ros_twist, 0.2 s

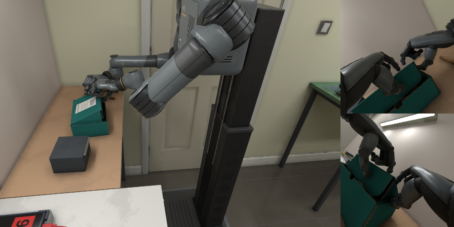R 523 -260 100, 49 60 -63, 46 44 77, 20, tips 17 23 119, 26 75 125, 6 44 75, -13 40 67. L 477 -197 115, 48 -15 -87, -86 10 -49, 25, tips 17 -18 123, 26 -75 124, 6 -44 75, -13 -40 67. Base. Camera 328 766 626, -18 -83 -53, -98 17 6

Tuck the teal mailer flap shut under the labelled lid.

right_twist: {linear: {x: 0.000, y: 0.000, z: 0.000}, angular: {x: 0.00, y: 0.00, z: 0.00}}
right_gripper: {position: 0.038}
right_thumb: {thumb_x: 0.000, thumb_y: 0.000, thumb_z: 0.000}
right_index: {index_x: 0.000, index_y: 0.000, index_z: 0.000}
right_middle: {middle_x: 0.000, middle_y: 0.000, middle_z: 0.000}
right_ring: {ring_x: 0.000, ring_y: 0.000, ring_z: 0.000}
left_twist: {linear: {x: -0.050, y: -0.006, z: -0.038}, angular: {x: 0.00, y: 0.00, z: -0.03}}
left_gripper: {position: 0.021}
left_thumb: {thumb_x: 0.000, thumb_y: 0.000, thumb_z: 0.000}
left_index: {index_x: 0.000, index_y: 0.000, index_z: 0.000}
left_middle: {middle_x: 0.000, middle_y: 0.000, middle_z: 0.000}
left_ring: {ring_x: 0.000, ring_y: 0.000, ring_z: 0.000}
cmd_vel: {linear: {x: 0.000, y: 0.000}, angular: {z: 0.00}}
